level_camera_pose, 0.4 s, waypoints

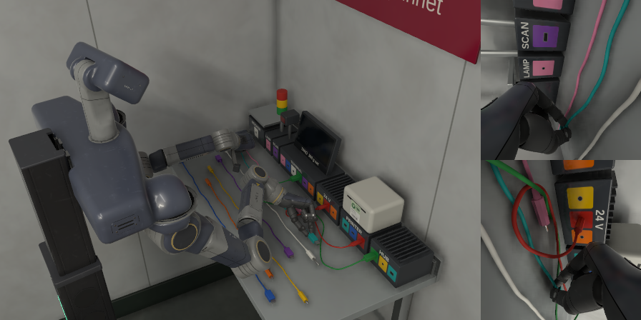R 163 1072 1144, 31 71 -63, 90 -2 43, 0, tips 15 37 124, 16 55 126, 7 44 69, -10 41 60, -22 40 55. L -50 1066 1604, -26 71 65, -92 2 -39, 0, tips 15 -38 124, 16 -56 126, 7 -44 69, -10 -41 61, -22 -40 55. Base. Camera 1091, -3 57 82, 100 5 0
R541768536531571437590498543000t500500500i500500500m500500500r500500500l500500500 L488766651474571565408502461000t500500500i500500500m500500500r500500500l500500500 B500500500

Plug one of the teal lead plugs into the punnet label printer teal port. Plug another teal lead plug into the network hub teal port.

R540757537544571444580498560000t501506498i502493498 L488754633495571570400501492000t500495499i501505498
